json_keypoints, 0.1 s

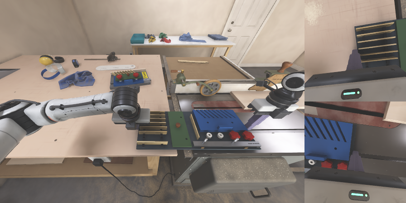R 422 -467 943, -1 -2 -100, -1 -100 2, 0. L 424 76 944, 30 3 -95, 0 -100 -3, 0. Base. Head 0 44. Camera 153 -1 1374, 72 0 -69, 0 -100 0
{"right": {"points": [423.1, -464.6, 1063.5, 422.3, -456.7, 943.3, 422.1, -476.7, 943.7]}, "left": {"points": [387.6, 72.9, 1058.0, 423.6, 66.0, 943.3, 423.5, 86.0, 943.8]}, "base": [0.0, 0.0, 0.000], "head": [-0.001, 0.767]}

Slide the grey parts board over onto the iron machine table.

{"right": {"points": [415.1, -491.4, 1069.0, 415.1, -481.3, 949.0, 415.1, -501.3, 949.0]}, "left": {"points": [376.2, 40.0, 1062.2, 412.9, 29.8, 948.0, 412.9, 50.1, 948.0]}, "head": [0.001, 0.767]}
